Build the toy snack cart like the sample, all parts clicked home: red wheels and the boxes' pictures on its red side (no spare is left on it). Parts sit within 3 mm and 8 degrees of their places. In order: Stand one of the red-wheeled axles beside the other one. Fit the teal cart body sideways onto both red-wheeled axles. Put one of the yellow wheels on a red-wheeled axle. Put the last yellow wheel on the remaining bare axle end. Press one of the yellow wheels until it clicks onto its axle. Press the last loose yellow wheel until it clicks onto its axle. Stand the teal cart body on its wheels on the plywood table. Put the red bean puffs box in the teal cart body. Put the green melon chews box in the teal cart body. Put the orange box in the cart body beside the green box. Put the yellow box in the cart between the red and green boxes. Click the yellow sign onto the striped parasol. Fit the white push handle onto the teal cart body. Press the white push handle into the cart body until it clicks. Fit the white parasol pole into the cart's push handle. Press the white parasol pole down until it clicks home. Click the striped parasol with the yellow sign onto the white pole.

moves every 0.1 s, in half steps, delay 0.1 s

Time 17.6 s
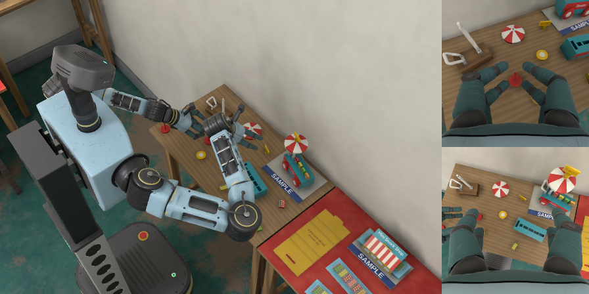C555 R512836501535581547581500441112t519434631i519566631m481566631r481434631e510802401 L479871536575564517522500402012t519515629i519487629m481487629r481513629e368840558

hold
Li500496501m500496501r500504501
Lt500501500
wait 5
L514518503
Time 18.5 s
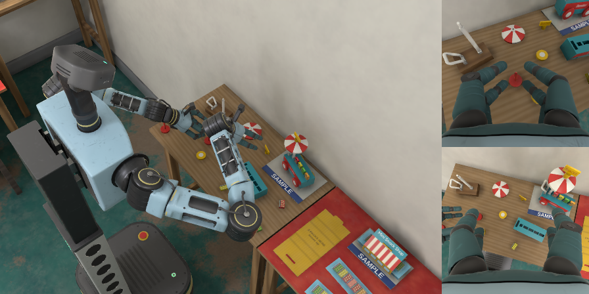C555 R512836501535581547581500441112t519434631i519566631m481566631r481434631e510802401 L479871536575564517522500402026t519521631i519479631m481479631r481521631e368840558

L525538506
L534550506
L530550505
L518536502
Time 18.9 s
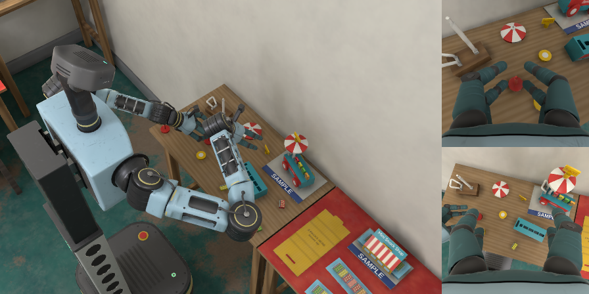C555 R512836501535581547580500441112t519434631i519566631m481566631r481434631e510802401 L484878537575564517522500402026t519521631i519479631m481479631r481521631e371842555

L508520502
hold
hold
hold
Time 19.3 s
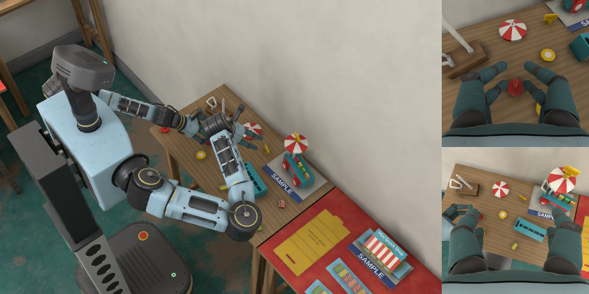C555 R512836501535581547580500441112t519434631i519566631m481566631r481434631e510802401 L485880538575564517522500402026t519521631i519479631m481479631r481521631e372843554

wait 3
Lt500495500i500505500m500505500r500495500
hold
Lt500495500
Lt500495500i500505500m500505500r500495500
Lt500495500i500505500m500505500r500495500
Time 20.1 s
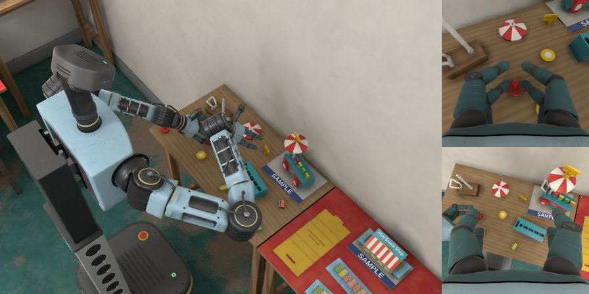C555 R512836501535581547581500441112t519434631i519566631m481566631r481434631e510802401 L485880538575564517522500402016t519516631i519484631m481484631r481516631e372843554

Lt500495500i500505500m500505500r500495500
Lt500495500i500505500m500505500r500495500
Lt500495500i500505500m500505500r500495500
Lt500495500i500505500m500505500r500495500
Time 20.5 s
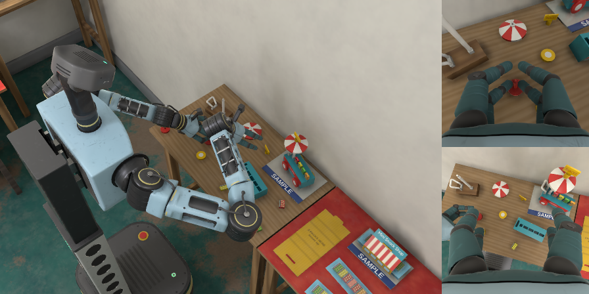C555 R512836501535581547581500441112t519434631i519566631m481566631r481434631e510802401 L485880538575564517522500402005t519510631i519489631m481489631r481511631e372843554

Lt500495500i500505500m500501500r500499500
Lt500498500i500503500m500502499r500498499
Lt500497498i500505497m500507497r500493497
L487492501500504500500t500498498
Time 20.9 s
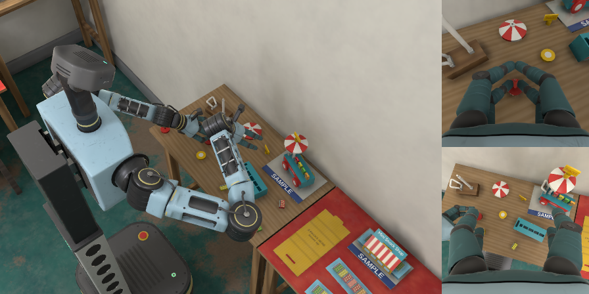C555 R512836501535581547581500441112t519434631i519566631m481566631r481434631e510802401 L485880538575564517522500402000t519506631i519493631m481490631r481510631e372843554

L468480505500510500500i500504498m500506498r500494498
L438476511500520500500e440454546
L408484518500530500500i500503499e409428559
L384496523500538500500e389404563
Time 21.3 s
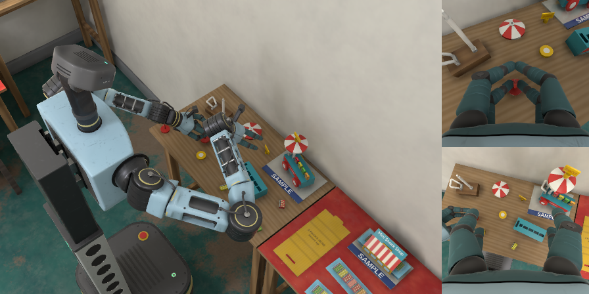C555 R512836501535581547581500441112t519434631i519566631m481566631r481434631e510802401 L475878539576564508510500401000t519506630i519493631m481490631r481510631e364837560

L371502524500544500500
L388504522500538500500
L427500514
hold
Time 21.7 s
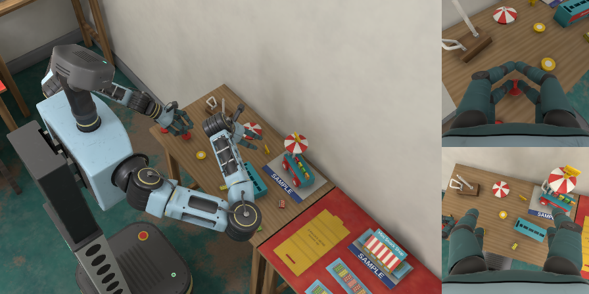C555 R512836501535581547581500441112t519434631i519566631m481566631r481434631e510802401 L460878542577564495493501400000t519506630i519493631m481490631r481510631e348821568

L488500499
hold
hold
hold
hold
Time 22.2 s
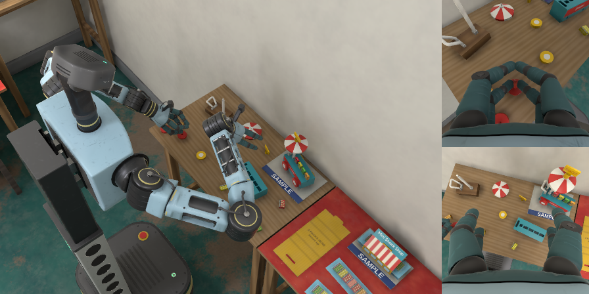C555 R512836501535581547581500441112t519434631i519566631m481566631r481434631e510802401 L459878542576564493491500400000t519506630i519493631m481490631r481510631e347820568

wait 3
L498508498
L498516498
L498518498
L500516500
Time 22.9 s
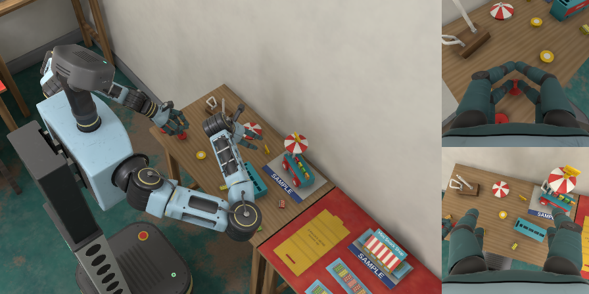C555 R512836501535581547581500441112t519434631i519566631m481566631r481434631e510802401 L459880542576564493491500400000t519506630i519493631m481490631r481510631e347821568

hold
hold
hold
L498502500498500500500
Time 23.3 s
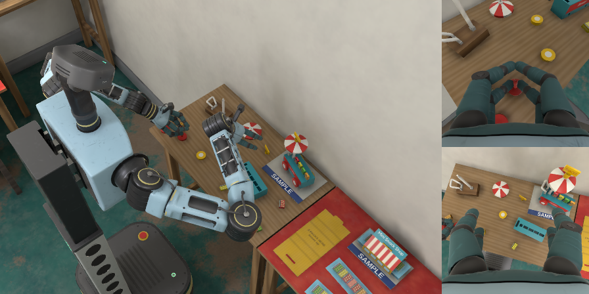C555 R512836501535581547581500441112t519434631i519566631m481566631r481434631e510802401 L459881542576564493491500400000t519506630i519493631m481491631r481510631e347821567

hold
hold
hold
R507514489494486501500t500512500i500488500m500488500r500512500 Lt500502501i500499500m500502499r500498499
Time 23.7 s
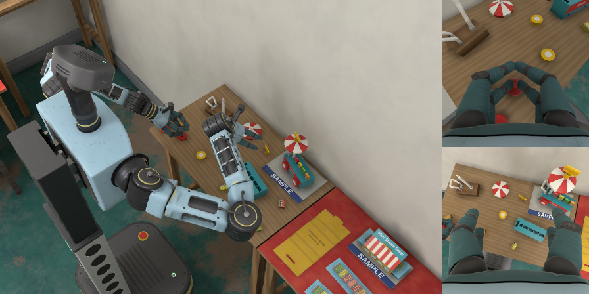C555 R512836501535581547581500441112t519434631i519566631m481566631r481434631e510802401 L459881542576564493491500400000t519506630i519493631m481491631r481510631e347821567

R515528479487474501500 L498498500t500517502i500485502m500487501r500513501
R521540470484464500500t500511500i500489500m500489500r500511500 Lt500533502i500468502m500470501r500529501
R522544466484460500500t500510499i500490499m500490499r500510499 L496492499t500535500i500464500m500466500r500534500
R522546464482458500500t500511500i500489500m500489500r500511500 L486472499
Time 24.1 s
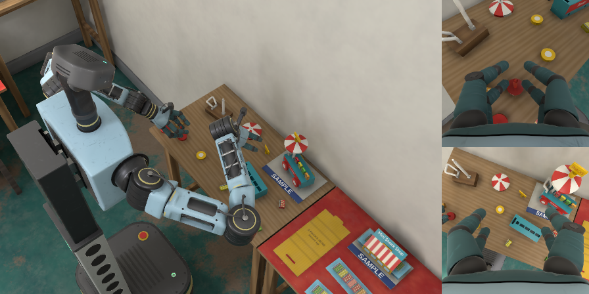C555 R515842497527585546589496455089t519448631i519553631m481553631r481447631e508802396 L459881542576564493491500400048t519534633i519470633m481469633r481531633e347821567

R522546466482458500500t500504500i500498500m500498500r500502500 L475450501m500486498r500514498
R524546466482458500500t500513500i500480500m500480500r500520500 L472434504502504500500
R522548466482458500500t500503500i500496500m500496500r500504500 L480430508503510503500
R522548466484458500500 L501430515505520507500
